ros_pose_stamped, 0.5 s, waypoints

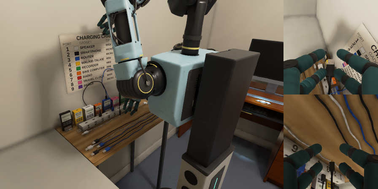R 379 32 70, 18 36 -92, -90 44 0, 27, tips 19 -22 131, 19 22 131, -19 22 131, -19 -22 131. L 416 145 513, 27 73 -62, 96 -19 20, 17, tips 19 17 132, 19 -16 131, -19 -15 131, -19 13 130. Base. Camera -322 557 579, 68 -60 -42, -65 -76 5
right_pose: {position: {x: 0.3789, y: 0.0318, z: 0.0699}, orientation: {x: -0.516, y: 0.831, z: 0.109, w: 0.174}}
right_gripper: {position: 0.0274}
right_thumb: {thumb_x: 0.0186, thumb_y: -0.0218, thumb_z: 0.1308}
right_index: {index_x: 0.0186, index_y: 0.0218, index_z: 0.1311}
right_middle: {middle_x: -0.0186, middle_y: 0.0218, middle_z: 0.1310}
right_ring: {ring_x: -0.0186, ring_y: -0.0222, ring_z: 0.1311}
left_pose: {position: {x: 0.4162, y: 0.1446, z: 0.5127}, orientation: {x: -0.667, y: -0.605, z: -0.385, w: 0.200}}
left_gripper: {position: 0.0172}
left_thumb: {thumb_x: 0.0185, thumb_y: 0.0171, thumb_z: 0.1316}
left_index: {index_x: 0.0186, index_y: -0.0163, index_z: 0.1310}
left_middle: {middle_x: -0.0186, middle_y: -0.0146, middle_z: 0.1305}
left_ring: {ring_x: -0.0186, ring_y: 0.0128, ring_z: 0.1297}
base: {forward: 0.0000, left: 0.0000, turn_left: 0.000}

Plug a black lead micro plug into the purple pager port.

right_pose: {position: {x: 0.3894, y: 0.0588, z: 0.0689}, orientation: {x: -0.519, y: 0.829, z: 0.110, w: 0.175}}
right_gripper: {position: 0.0275}
right_index: {index_x: 0.0186, index_y: 0.0217, index_z: 0.1312}
right_middle: {middle_x: -0.0186, middle_y: 0.0225, middle_z: 0.1310}
right_ring: {ring_x: -0.0186, ring_y: -0.0223, ring_z: 0.1310}
left_pose: {position: {x: 0.4164, y: 0.1461, z: 0.5125}, orientation: {x: -0.667, y: -0.606, z: -0.384, w: 0.200}}
left_gripper: {position: 0.0171}
left_thumb: {thumb_x: 0.0186, thumb_y: 0.0162, thumb_z: 0.1314}
left_index: {index_x: 0.0186, index_y: -0.0169, index_z: 0.1310}
left_middle: {middle_x: -0.0226, middle_y: -0.0035, middle_z: 0.1265}
left_ring: {ring_x: -0.0186, ring_y: 0.0020, ring_z: 0.1255}
